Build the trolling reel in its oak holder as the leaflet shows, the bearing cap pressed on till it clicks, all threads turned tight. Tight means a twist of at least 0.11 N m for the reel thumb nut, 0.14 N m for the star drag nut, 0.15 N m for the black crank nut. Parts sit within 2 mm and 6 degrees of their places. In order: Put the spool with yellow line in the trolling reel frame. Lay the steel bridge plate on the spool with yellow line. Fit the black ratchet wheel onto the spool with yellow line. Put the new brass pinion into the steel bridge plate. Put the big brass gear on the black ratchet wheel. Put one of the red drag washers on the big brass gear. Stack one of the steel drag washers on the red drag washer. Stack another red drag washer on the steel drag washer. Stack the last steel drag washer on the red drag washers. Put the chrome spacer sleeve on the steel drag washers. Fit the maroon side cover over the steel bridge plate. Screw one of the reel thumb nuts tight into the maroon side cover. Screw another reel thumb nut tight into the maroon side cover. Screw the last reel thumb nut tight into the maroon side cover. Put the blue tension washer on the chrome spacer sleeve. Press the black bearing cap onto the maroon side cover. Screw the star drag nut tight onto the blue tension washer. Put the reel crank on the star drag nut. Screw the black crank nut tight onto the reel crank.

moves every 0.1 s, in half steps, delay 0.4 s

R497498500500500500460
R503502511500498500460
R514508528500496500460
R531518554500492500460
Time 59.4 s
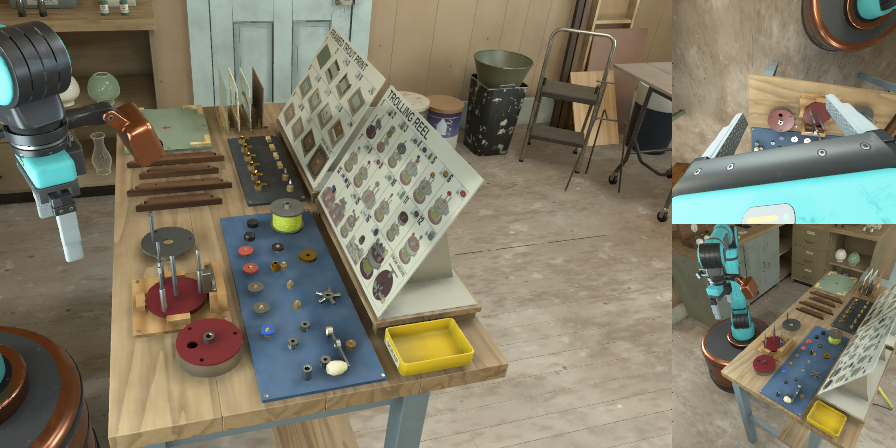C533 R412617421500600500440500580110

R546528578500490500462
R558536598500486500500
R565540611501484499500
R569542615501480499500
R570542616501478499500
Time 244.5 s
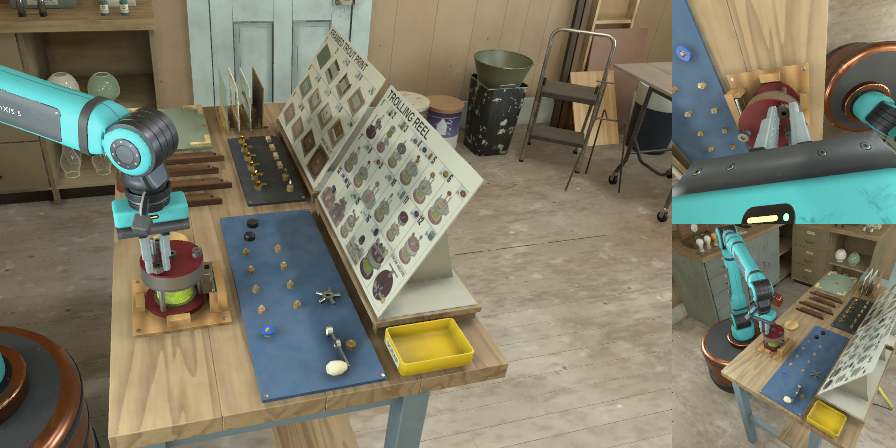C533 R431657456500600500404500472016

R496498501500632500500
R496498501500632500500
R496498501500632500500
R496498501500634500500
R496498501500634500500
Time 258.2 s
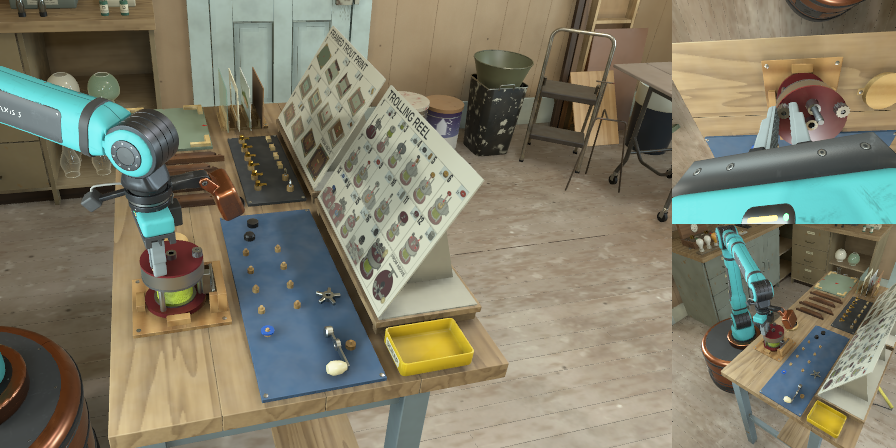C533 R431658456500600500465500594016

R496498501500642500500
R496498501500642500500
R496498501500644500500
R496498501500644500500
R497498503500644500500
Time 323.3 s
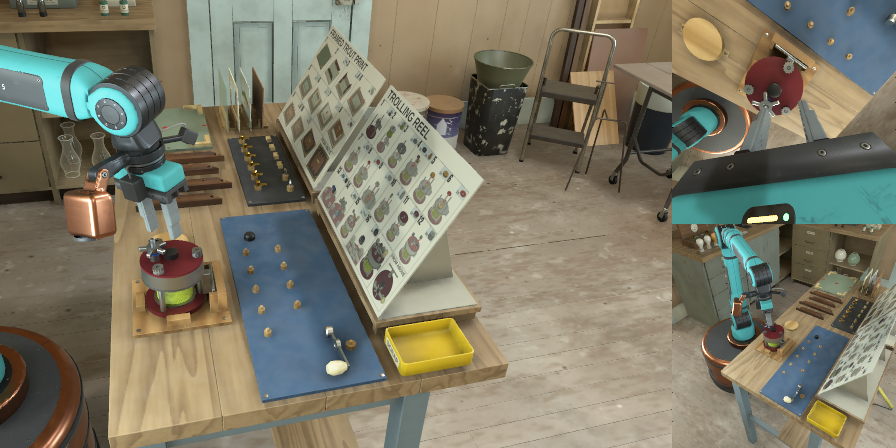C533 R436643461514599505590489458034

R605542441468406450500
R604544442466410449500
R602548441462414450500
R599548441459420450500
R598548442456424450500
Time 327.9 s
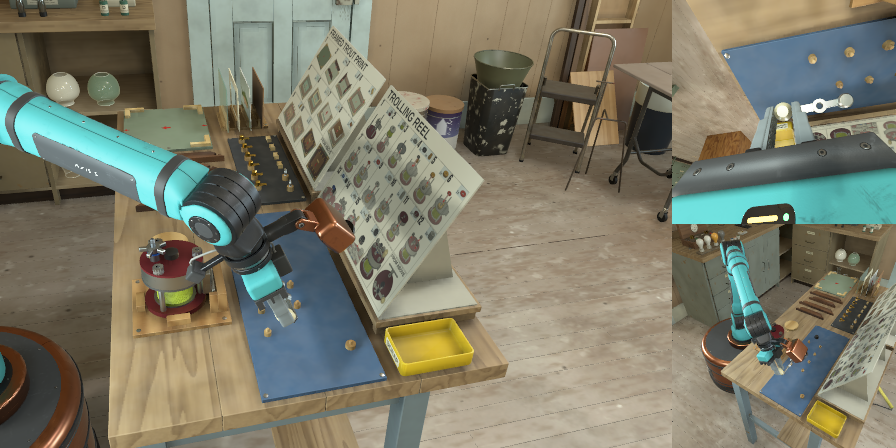C533 R484660435532594511466501594022

R360440549478500566500
R361448550478500566500
R367456547480500565500
R389472542484502555500
R418486531487500544500
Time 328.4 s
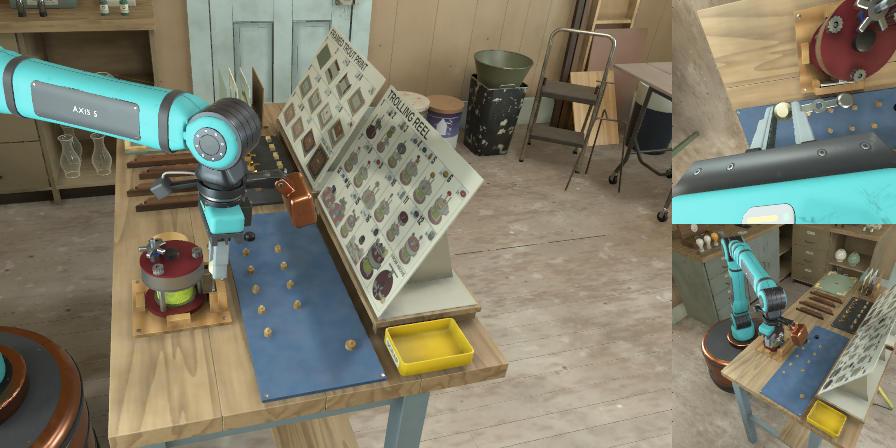C533 R456646445487599494466501594022

R452496520493500527500
hold
R490500504
R496500501
hold
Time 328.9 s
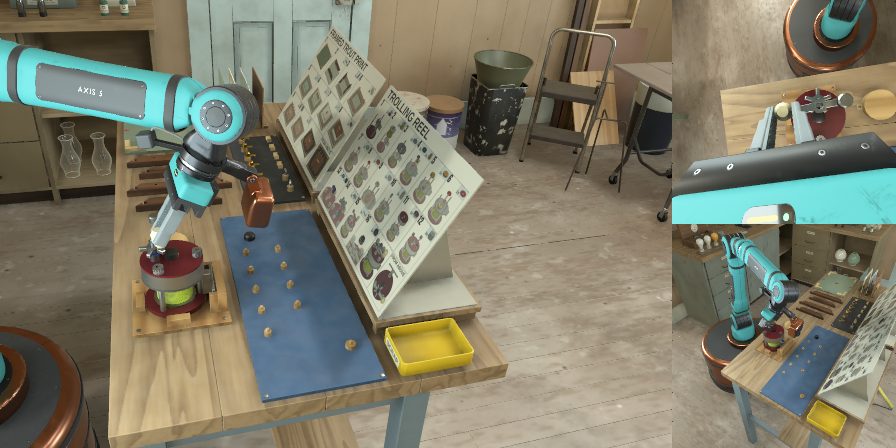C533 R433639453451585482466500594022

hold
hold
R493506499500512500500
R489516497500522500500
R489522497500522500500
R493524499
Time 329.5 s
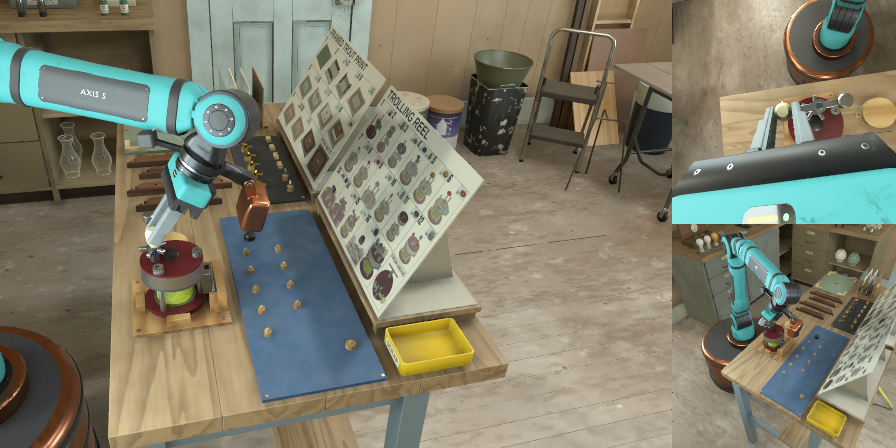C533 R431640453448583481465500594022

R496524501
R497524503
R497518500
hold
hold
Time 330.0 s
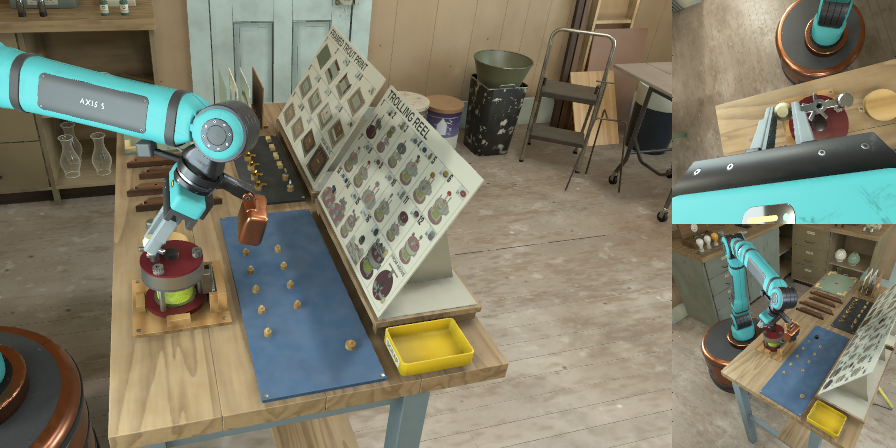C533 R430644453446583487476500597022

hold
R497498503500500500510
hold
hold
hold
R499494499501500499500
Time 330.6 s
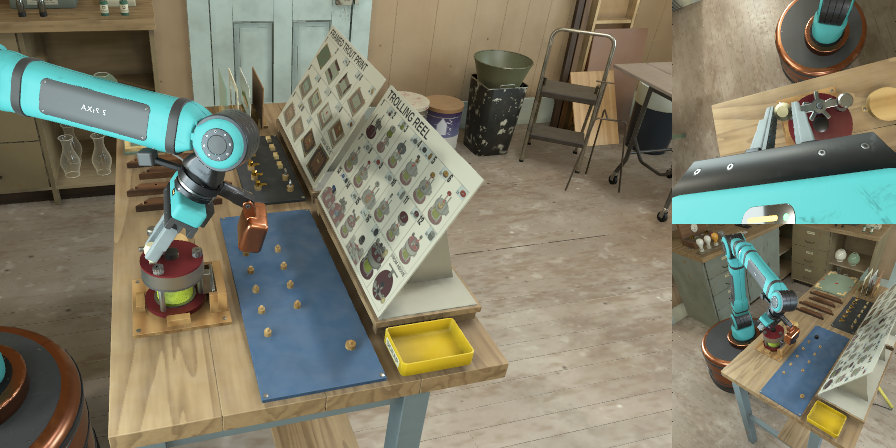C533 R430647453446583487476500597022

R507482501501500493500
R516468504504500487500
R520458509506496483500
R520458514511488483500
R520470526516478485500
R521486541518470487500
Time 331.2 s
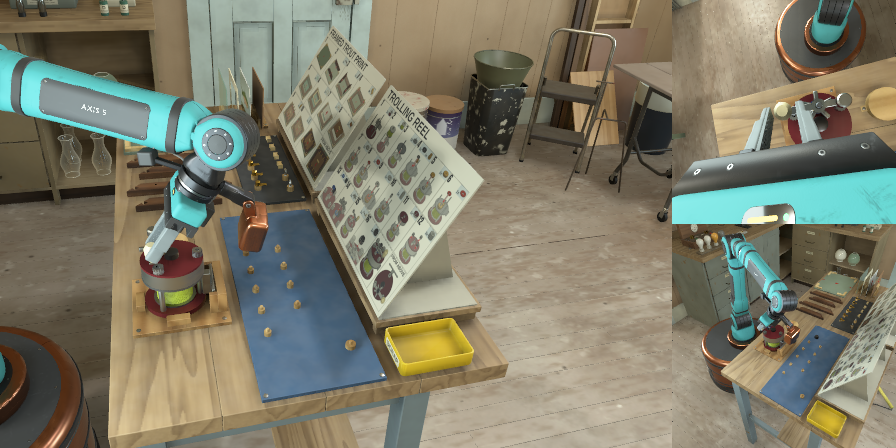C533 R430647453446583487476499597032

R522502557520464486500
R527514567520462486500
R529524575520460486500
R531532579520460486500
R532538584520460486500
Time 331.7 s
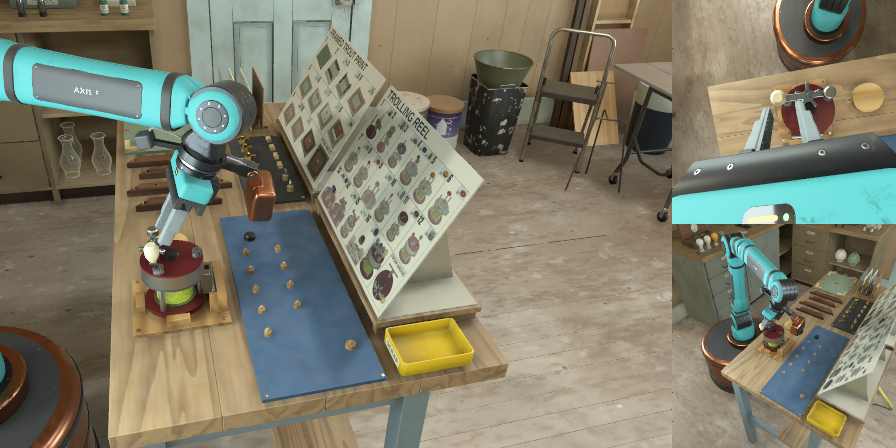C533 R435640457457590489466495594032

R532542584518460485500
R535544586517460486500
R536548588516460485500
R536550591516458485500
R536552591514458483500
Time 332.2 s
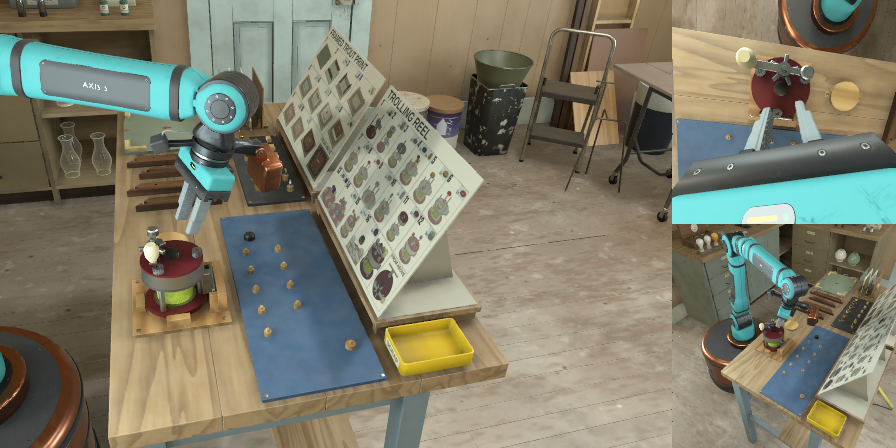C533 R442645472469595492439487578032

R535554592513458485500
R538554592511458483500
R538554592511456483500
R536554591510456482500
R535552586509458483500
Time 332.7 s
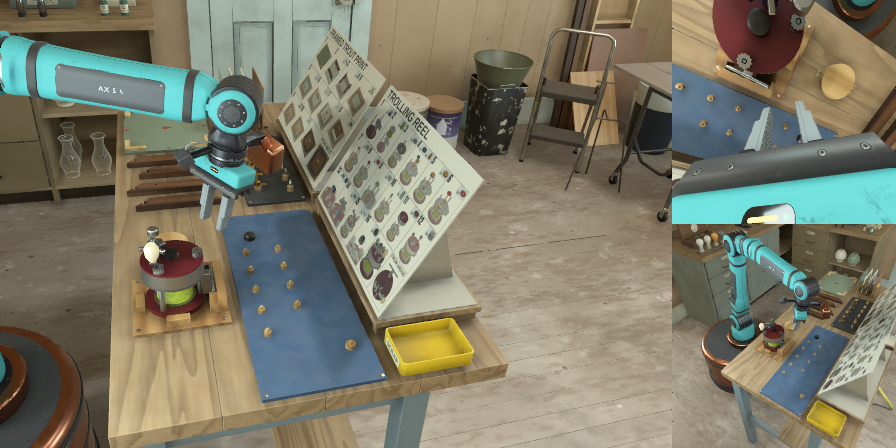C533 R449656491481598495418487555032

R531548579507462484500
R524538564504470487500
R517526545504478490500
R508514525
R501506510503494497500
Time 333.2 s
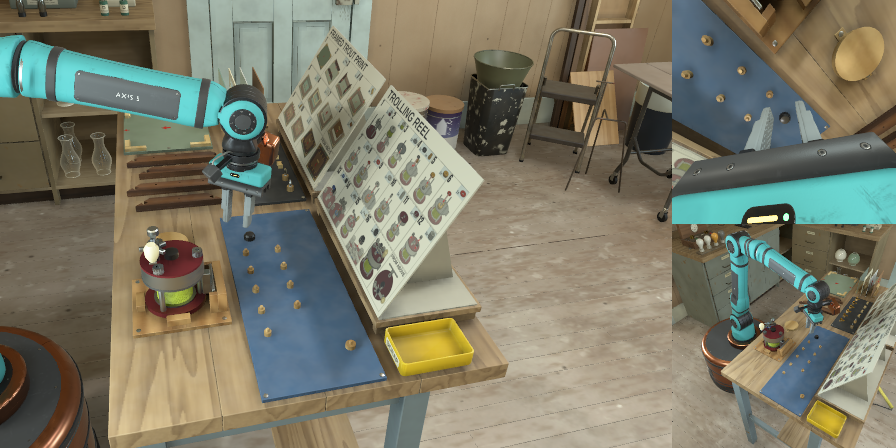C533 R458667510493600498404494526032

hold
R497498500
hold
hold
R497508500
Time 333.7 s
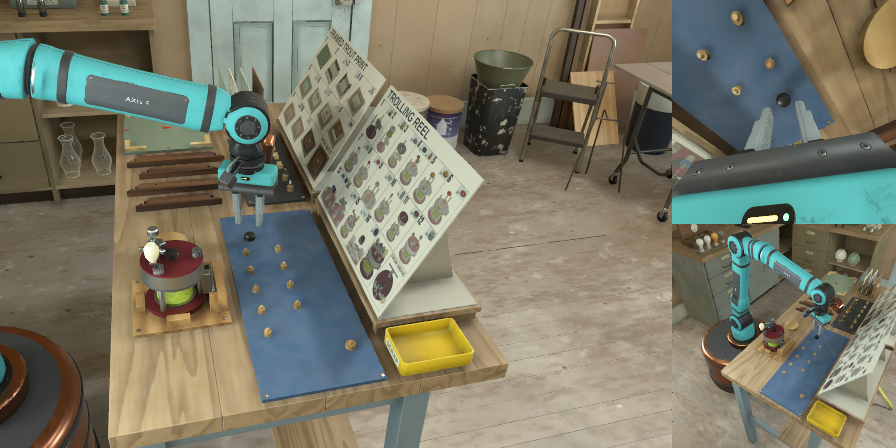C533 R461673519500600500401500510032

R497520500
R497530500
R500532500
R500528500
R497524500
R497514500
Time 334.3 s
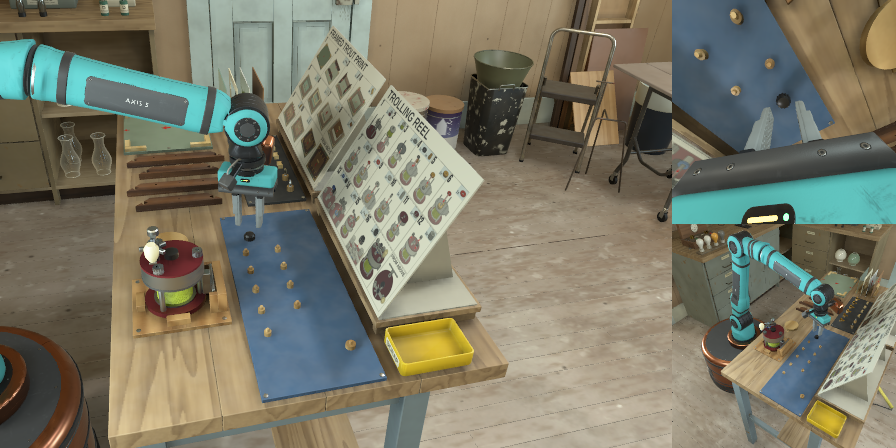C533 R461674519500600500401500510032

R497506500
hold
hold
hold
R497496500500500500468
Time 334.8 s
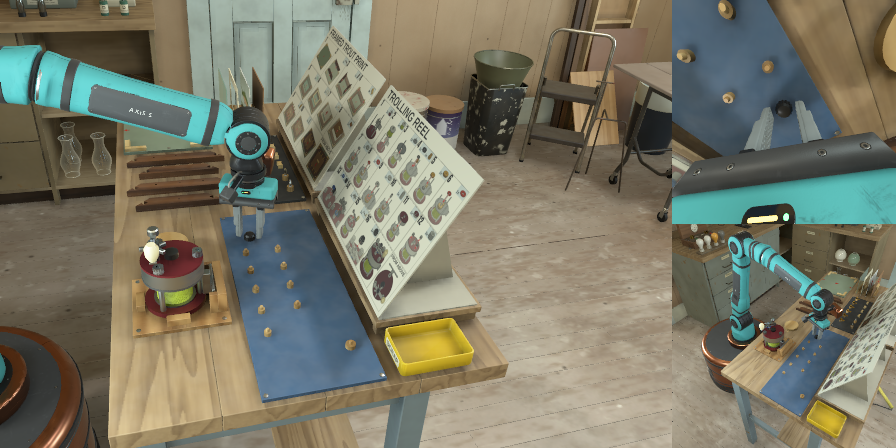C533 R461681519500600500401500510032

hold
hold
hold
R497494500
R497478500499496499500
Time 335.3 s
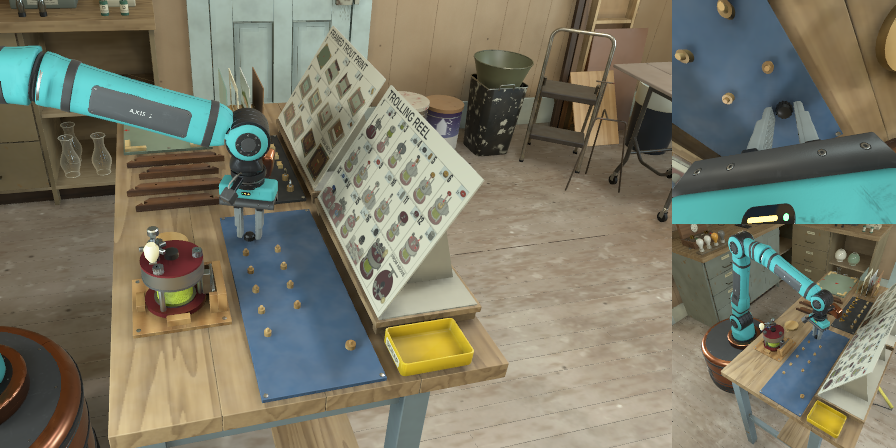C533 R461682519500600500401500510022

R493458496499490499500
R482432479500474500500
R469416457500458500500
R455408432500444500500
R444408418500438500500
R437412405500436500500
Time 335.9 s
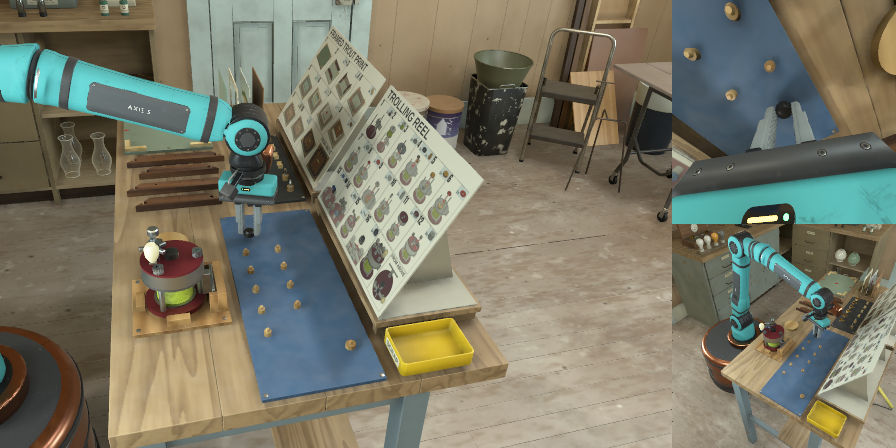C533 R461678519500600500400500507022

R433418401499436501500
R431424396499436501500
R428430394499436501500
R428434391499436501500
R426442388497436500500
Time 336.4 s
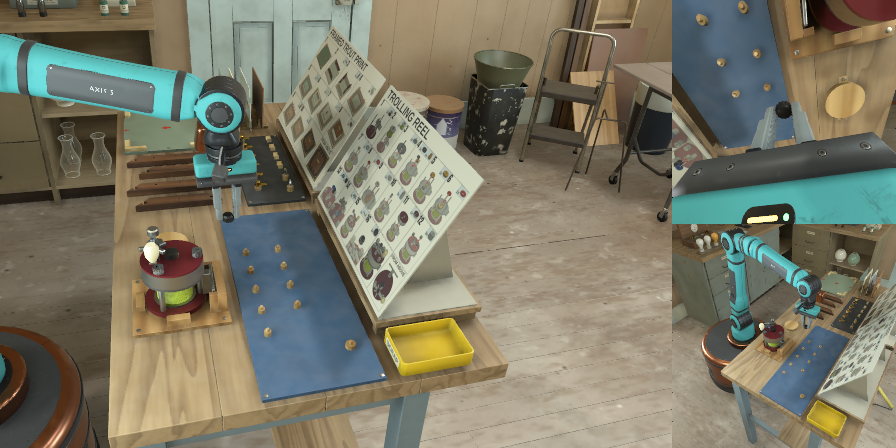C533 R452660503501600501406501466022

R427452389497436500500
R430464395497438500500
R441480412499448501500
R455494435499462501500
R473502462499478501500
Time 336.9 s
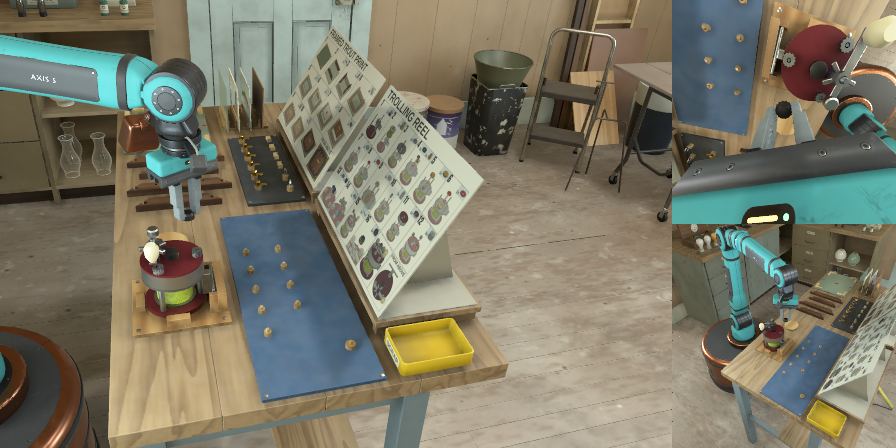C533 R437646481500600501432501427022

hold
R496500496497496500500
hold
R497496500
hold
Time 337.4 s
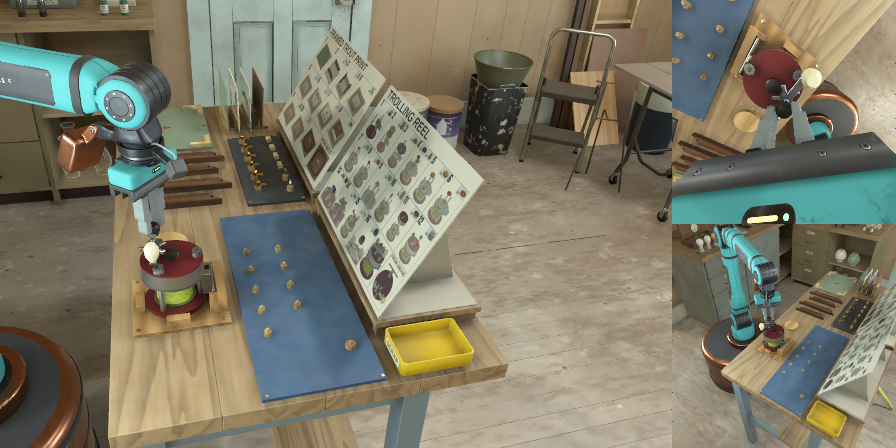C533 R428643466500600501458501409022

R497502500
R494510500
R494516500
R494516500
R497514500
R497512500
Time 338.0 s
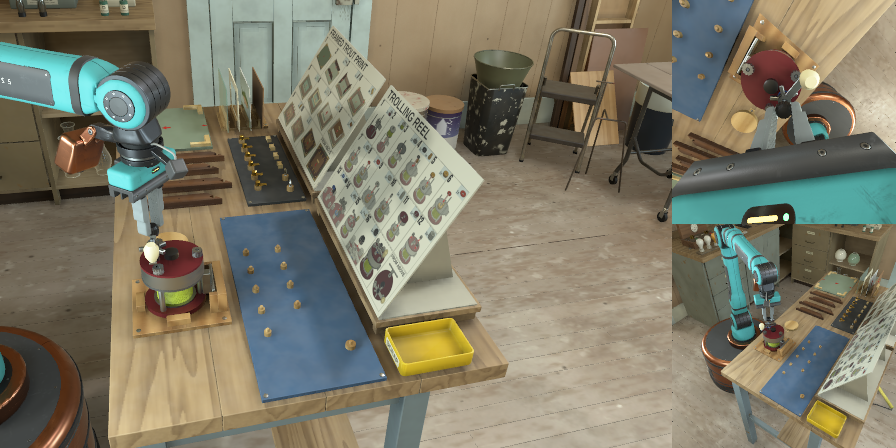C533 R427643465500600500459500409022

R497510500
hold
hold
R497500500500546500500
R497500500500594500500
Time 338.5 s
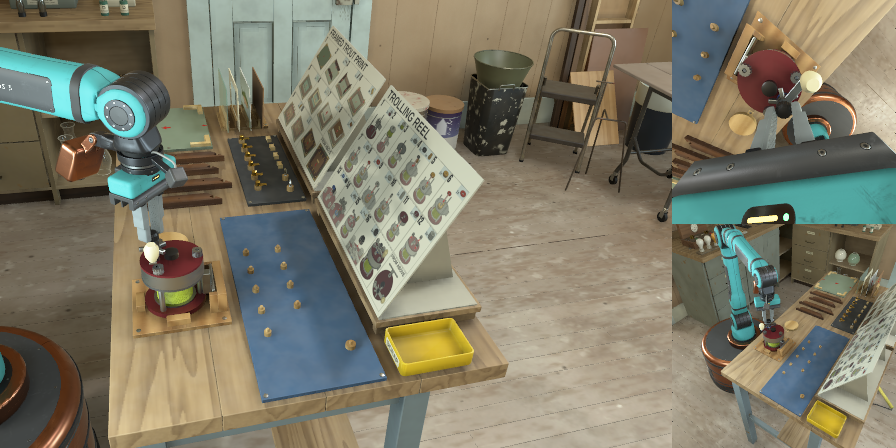C533 R427647465500600500458500409022

R497500500500632500500
R497500500500642500500
R497500500500644500500
R497500500500644500500
R497500500500644500500
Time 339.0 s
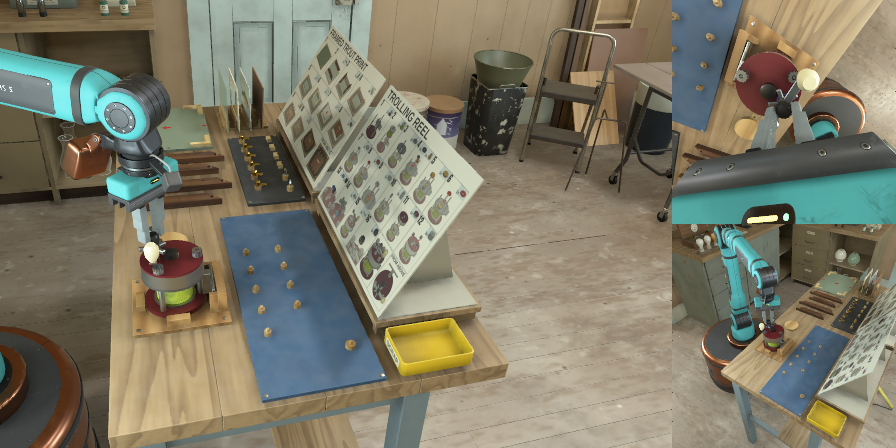C533 R427648465500600500441500419022

R497500500500644500500
R497500500500644500500
R497500500500644500500
R497500500500644500500
R497500500500644500500
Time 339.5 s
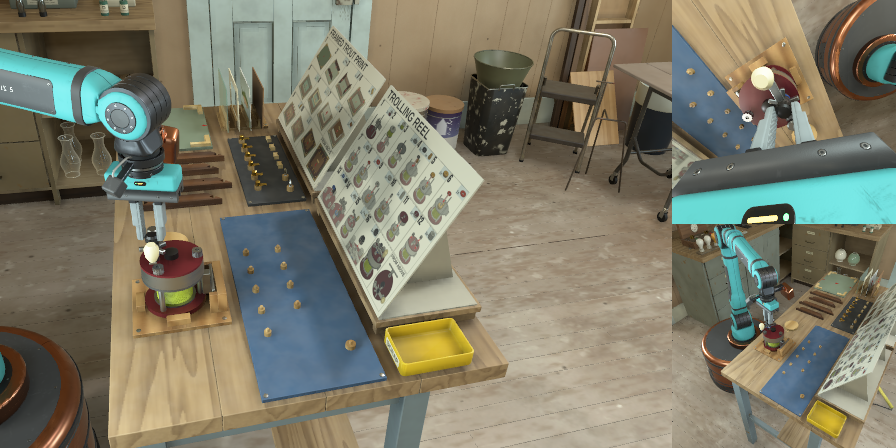C533 R427648465500600500400500510022

R497500500500644500500
R497500500500644500500
R496500499500644500500
R496500499500644500500
R496500499500644500500
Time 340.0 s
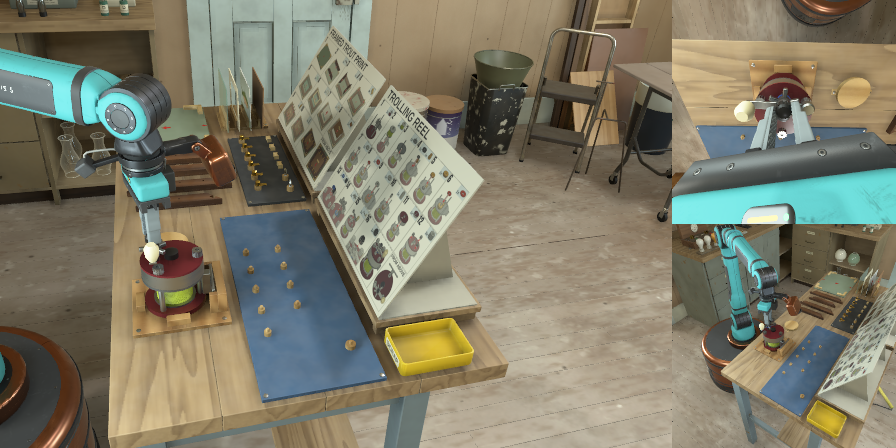C533 R427648465500600500449500586022

R497500500499646501500
R497500500499646501500
R497500500499644501500
R497500500500644500500
R497500500499644501500
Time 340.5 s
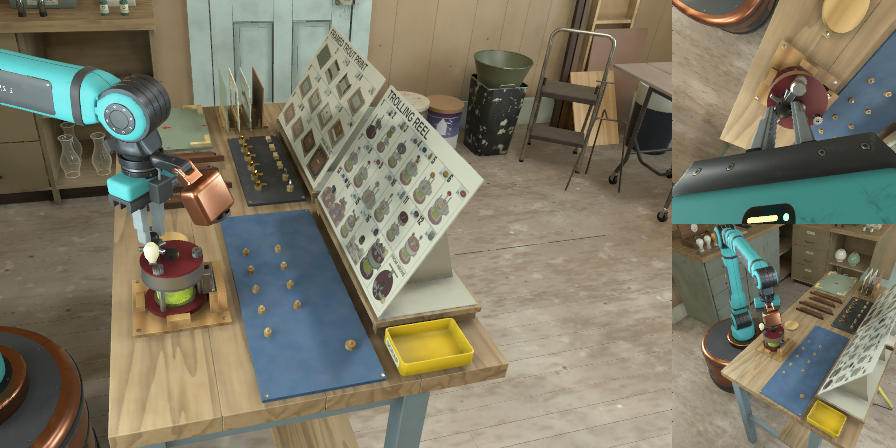C533 R427648465500600501558499581022

R497500500499644501500
R497500500499644501500
R497500500500644500500
R497500500500644500500
R497500500500644500500
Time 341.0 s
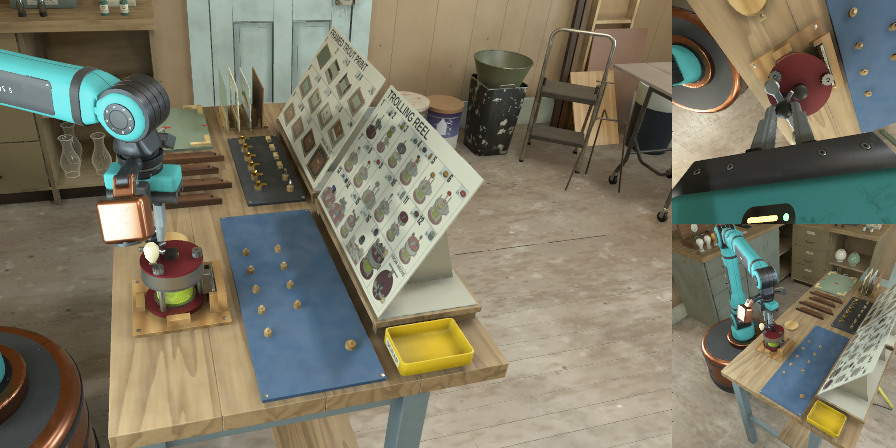C533 R427648465500600500599500490022

R497500500500636500500
R497500500500598500500
R497500500500554500510
R497500500500518500507
hold
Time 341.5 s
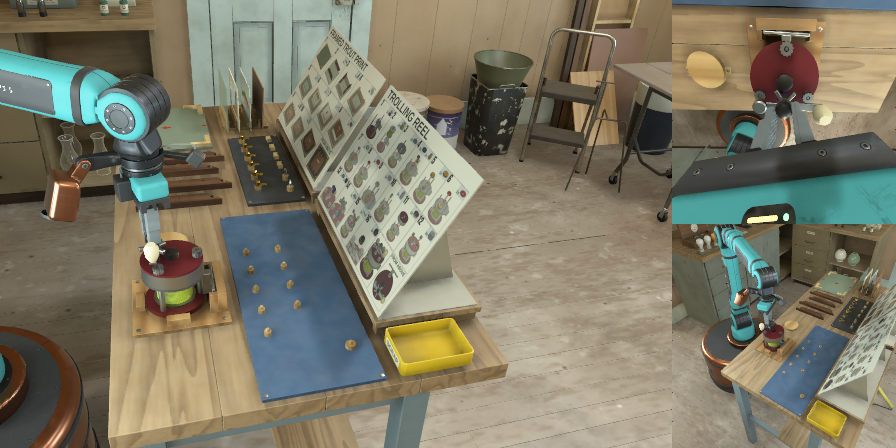C533 R427648465500600500541500409022

hold
R497496500500492500500
R497496500500452500500
R497496500500408500500
R497496500500372500500
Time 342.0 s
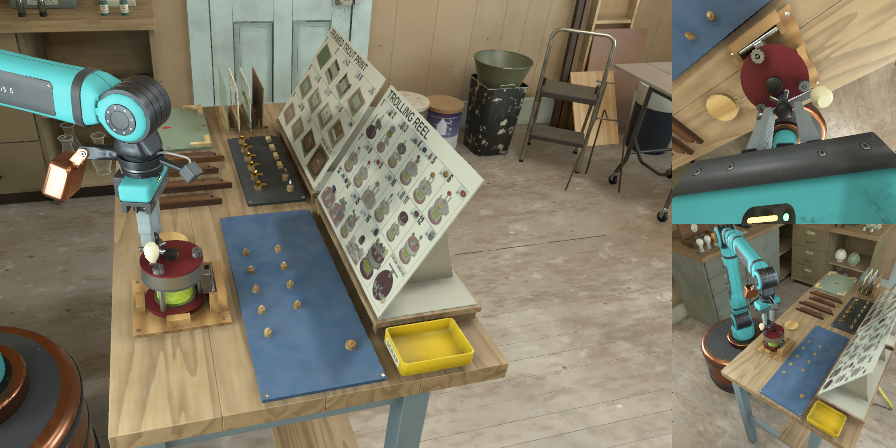C533 R427648465500600500499500400029

R497496500500360500500
R497498500500358500500
R497498500500358500500
R496498501500358500500
R497496503501356499500
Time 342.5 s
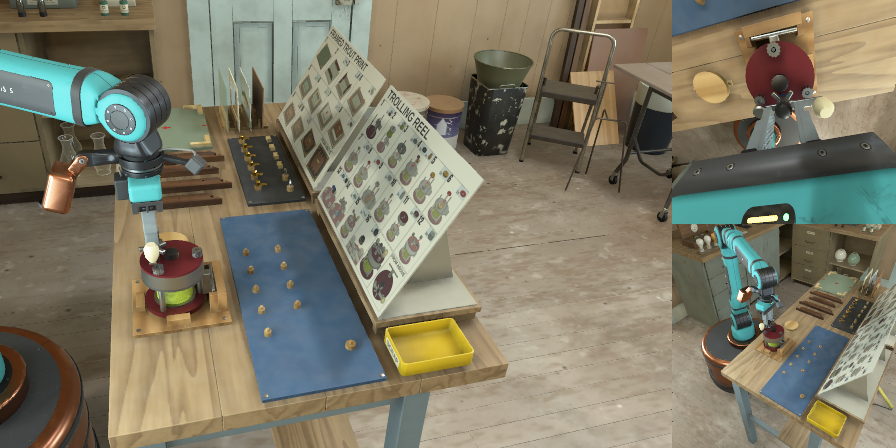C533 R427648465500600500539500408029

R497496503500356497500
R497496500500356497500
R497498500499358499500
R497498500500358500500
R497498500500358500500
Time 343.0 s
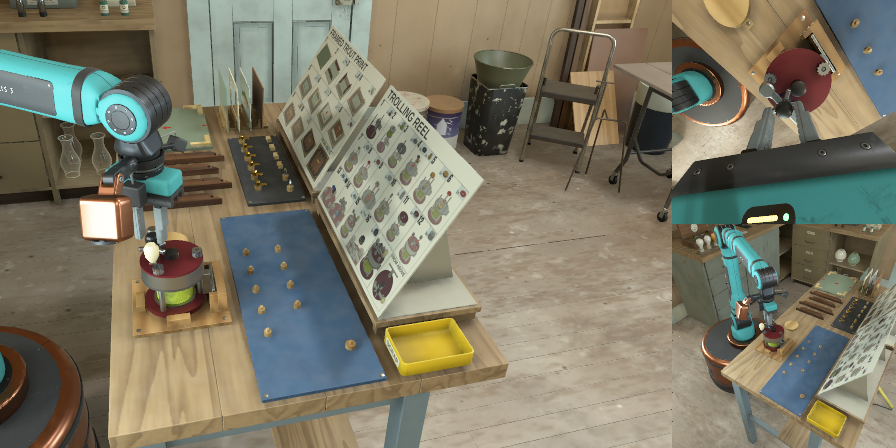C533 R427648465499600500599501487029

R497496500501356499500
R497496500501356499500
R497496500501358499500
R497498500500358500500
R497498500500358500500
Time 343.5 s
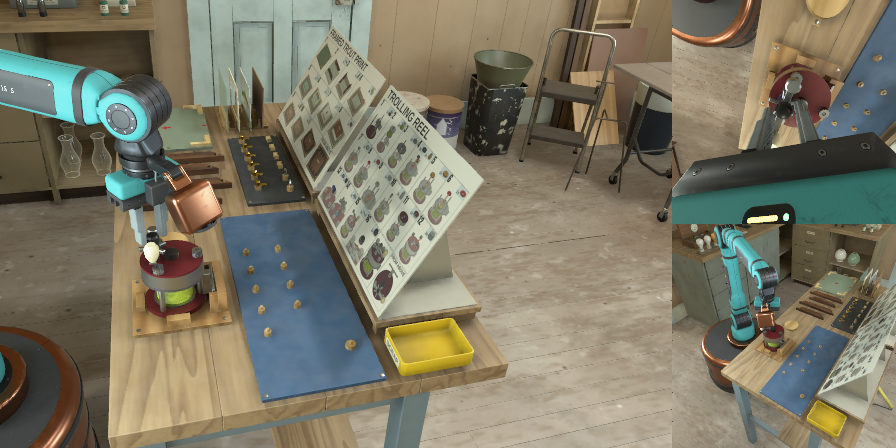C533 R427648465499600500560501580029

R497498500500356500500
R497498500501358499500
R497498500501358501500
R497496500501358501500
R497496500500356500500
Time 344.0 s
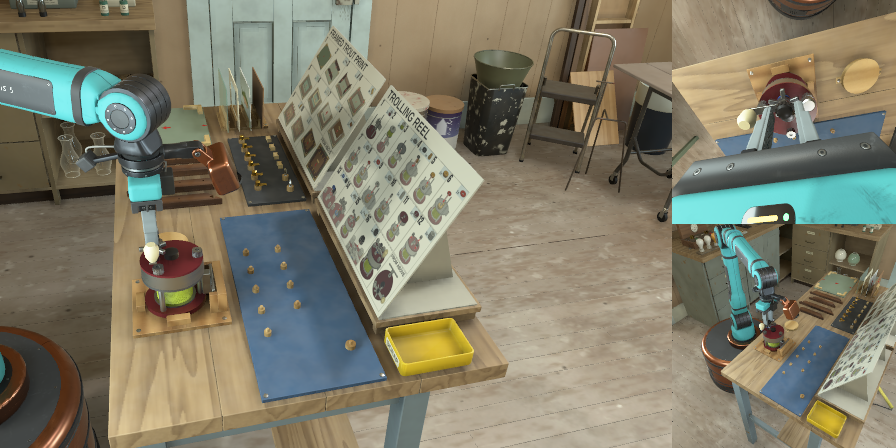C533 R427648465500600500471500596029

R497496500500356500500
R497498500500358500500
R497498500500366500500
R499498501500404500500
R497498500500448500500
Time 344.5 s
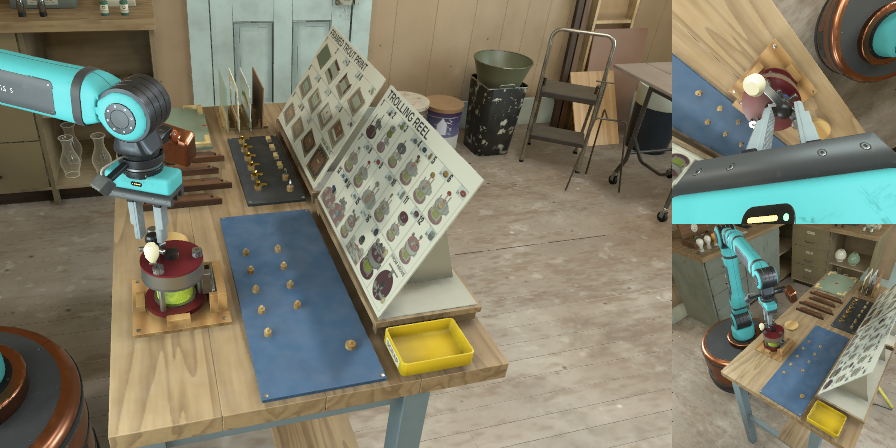C533 R427648465500600500401500512029

hold
R497498500
hold
hold
R497496500500500500471
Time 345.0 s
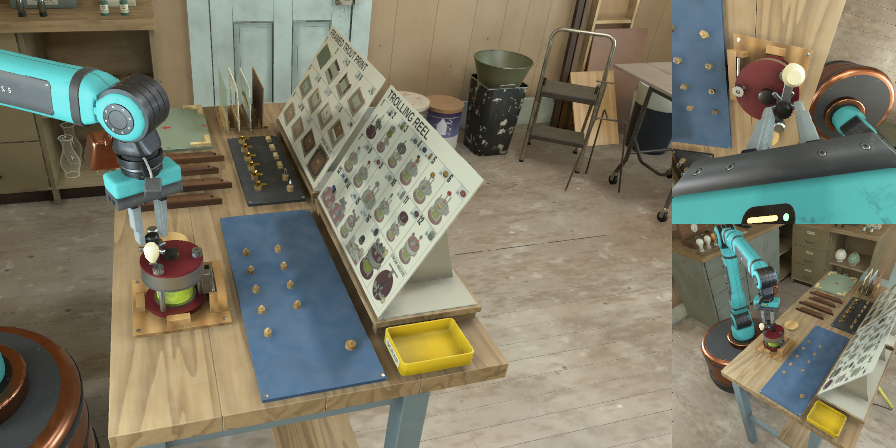C533 R427648465501600500424501435029

hold
hold
hold
R497498500500524500500
R497498500500566500500
R497498500500604500500
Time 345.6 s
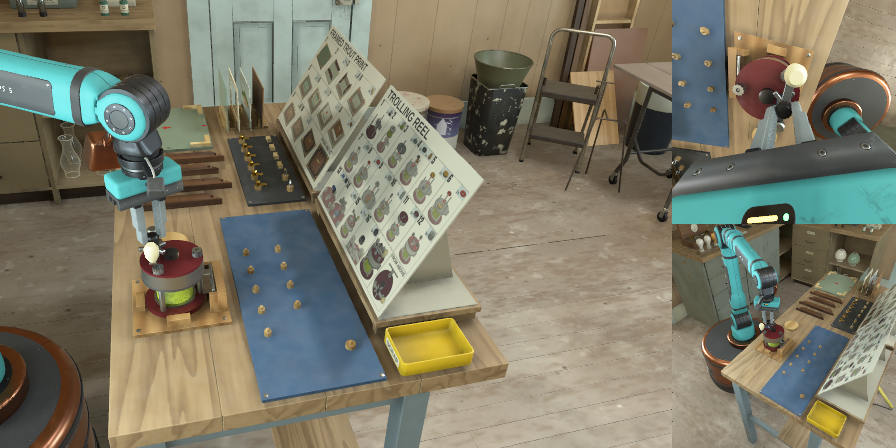C533 R427648465500600500425500434022

R497498500500626500500
R497498500500632500500
R497498500500634500500
R497498500500632500500
R497498500500632500500
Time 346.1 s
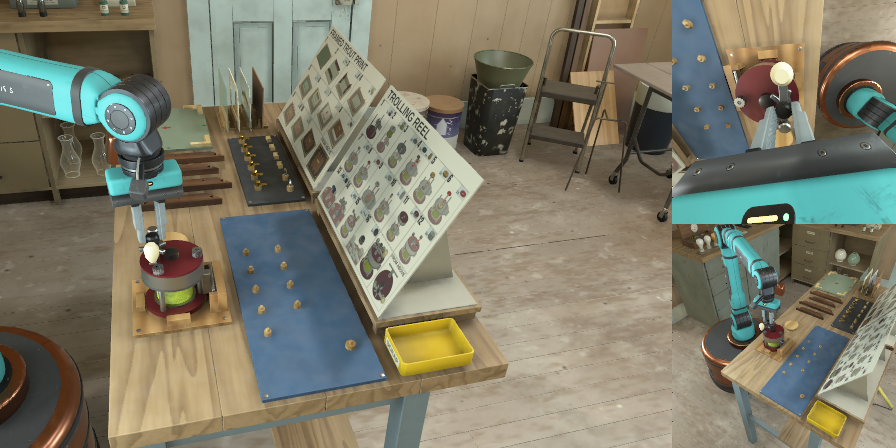C533 R427648465500600500406500466022

R497498500500632500500
R497498500500632500500
R497498500500632500500
R497498500500632500500
R497498500500634500500
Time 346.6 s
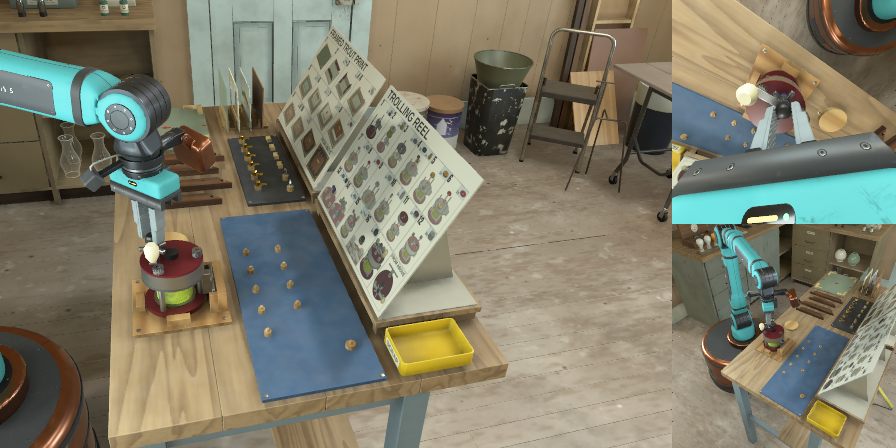C533 R427648465500600500419500559022

R497498500500634500500
R497498500500634500500
R497498500500632500500
R497498500500632500500
R497498500500632500500
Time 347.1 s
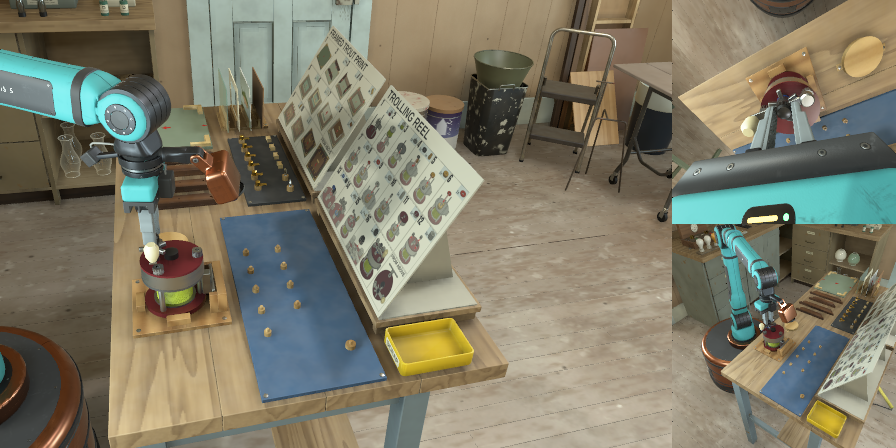C533 R427648465500600500503500600022

R497498500500632500500
R497498500500632500500
R497498500500632500500
R497498500499634501500
R497498500499634501500
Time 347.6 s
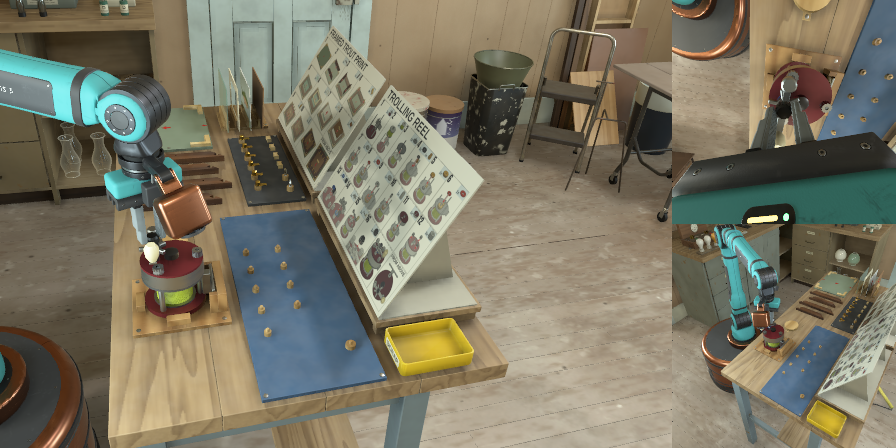C533 R427648465500600500579500562022

R497498500499634501500
R497498500500632500500
R497498500500632500500
R497498500500632500500
R497498500500632500500
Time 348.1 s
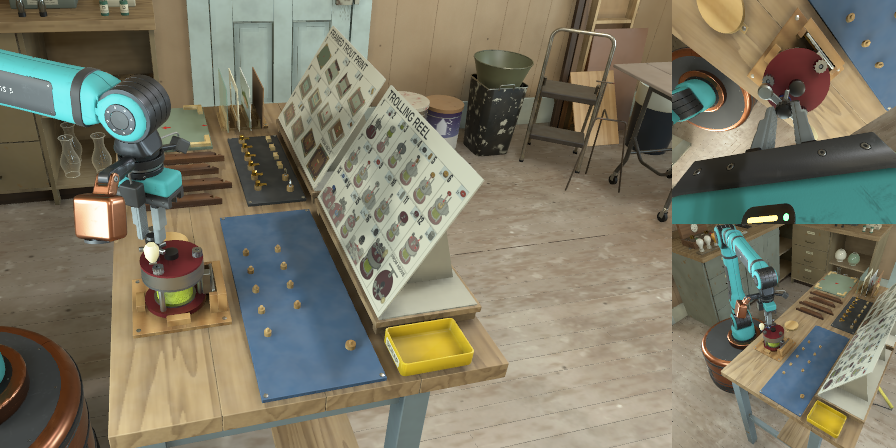C533 R427648465500600500592500460022

R497498500500610500500
R497498500500568500500
R497498500500528500510
R497498500500506500507
hold
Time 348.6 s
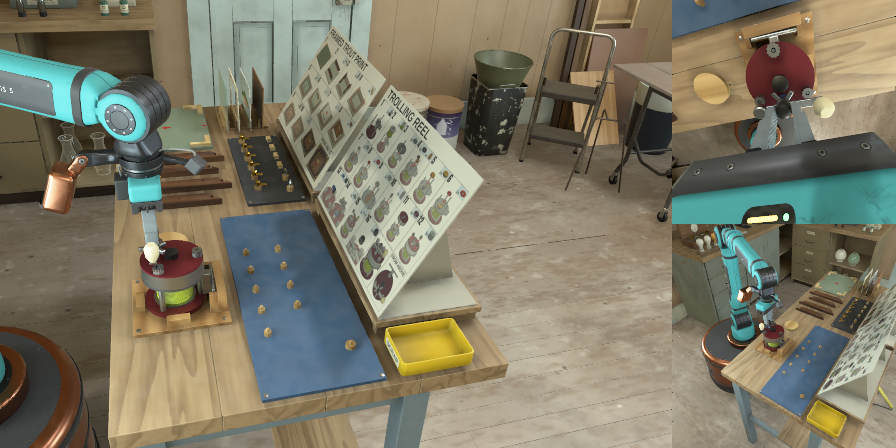C533 R427648465500600500519500402022

hold
R497496500500474500500
R497496500500430500500
R497496500500388500500
R496496501500364500500
